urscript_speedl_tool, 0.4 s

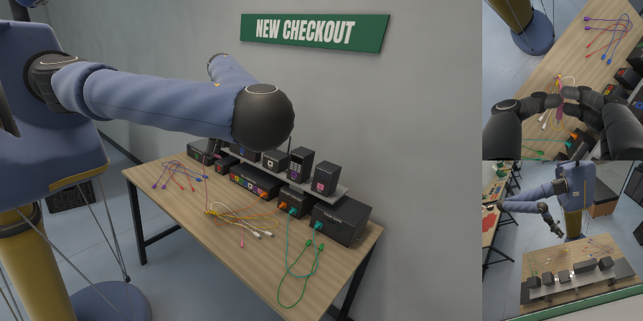R -92 447 935, -15 97 20, 18 -18 97, 0, tips 0 -12 158, 15 6 160, -15 11 160. Base. Camera 787, 3 45 89, 100 -6 0

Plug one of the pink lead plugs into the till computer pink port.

speedl(in_tool([0.081, 0.079, -0.253, -0.25, 0.22, -0.98]), a=5)
rq_move(254)
set_thumb([0.000, 0.000, 0.000])
set_index([0.000, 0.000, 0.000])
set_middle([0.000, 0.000, 0.000])
set_base([0.000, 0.000, 0.000])
